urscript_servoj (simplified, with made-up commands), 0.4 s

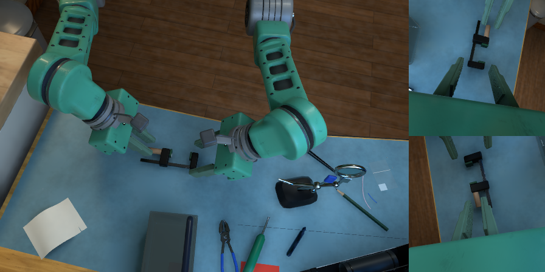R joints -22 1 53 61 164 129 -109, 466 79 779, -4 51 -86, 100 7 0, 18. L joints 12 -13 61 66 161 150 -141, 469 177 785, 4 -63 -78, -100 -7 0, 54. Torso joints 265. Camera 747 236 1475, -43 -7 -90, -23 97 3
right: servoj([-0.3826, 0.0147, 0.9307, 1.0621, 2.8564, 2.2544, -1.8980])
right: rq_move(211)
left: servoj([0.2012, -0.2235, 1.0734, 1.1481, 2.8162, 2.6140, -2.4566])
left: rq_move(123)
set_torso([0.265])

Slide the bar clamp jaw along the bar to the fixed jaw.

right: servoj([-0.3961, 0.0169, 0.9115, 1.0565, 2.8789, 2.2112, -1.8708])
left: servoj([0.1851, -0.2296, 1.0542, 1.1520, 2.8549, 2.5573, -2.4135])
left: rq_move(221)
set_torso([0.261])
